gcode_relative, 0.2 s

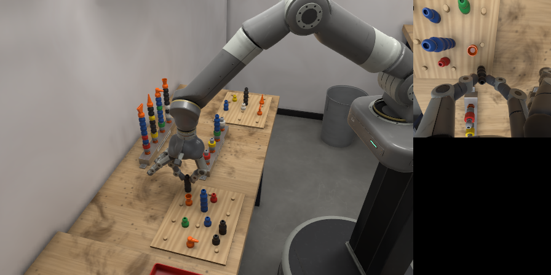R 693 -53 68, 5 -2 -100, 91 -40 5, 13, tips 0 -20 176, 30 120 161, 0 17 178, -30 120 161. Base. Camera 708 776 840, -8 -80 -60, -99 12 -2

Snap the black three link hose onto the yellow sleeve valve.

G91 G1 X-1.2 Y-1.8 Z15.3 A0.0 B0.0 C0.0 S0.0
M100 (thumb) 0.0 1.5 -0.1
M100 (index) 0.0 -4.5 3.3
M100 (middle) 0.0 -1.5 0.3
M100 (ring) 0.0 -3.8 2.6
